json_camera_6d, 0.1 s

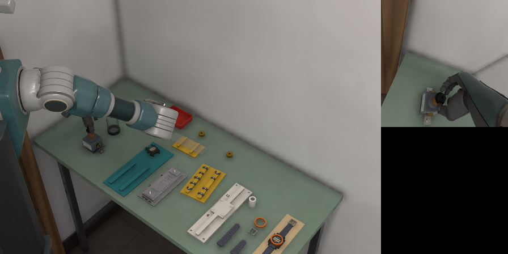R -380 1 1985, 1 74 67, -41 -61 68, 27, tips 15 26 124, 24 68 125, 6 68 126, -10 40 66, -21 39 59. Base. Camera 2241, -2 -73 -68
{"arm": {"position": [-0.380, 0.001, 1.985], "rotation": [-0.913, 0.280, -0.297, -0.408, -0.613, 0.677], "gripper": 0.027, "thumb": [0.015, 0.026, 0.124], "index": [0.024, 0.068, 0.125], "middle": [0.006, 0.068, 0.126], "ring": [-0.010, 0.040, 0.066], "little": [-0.021, 0.039, 0.059]}, "base": [0.000, 0.000, 0.000]}

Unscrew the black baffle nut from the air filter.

{"arm": {"position": [-0.380, 0.001, 1.986], "rotation": [-0.996, -0.051, 0.066, 0.084, -0.681, 0.727], "gripper": 0.027, "thumb": [0.016, 0.026, 0.124], "index": [0.024, 0.067, 0.125], "middle": [0.006, 0.068, 0.126], "ring": [-0.010, 0.040, 0.066], "little": [-0.021, 0.039, 0.058]}, "base": [0.000, 0.000, 0.000]}
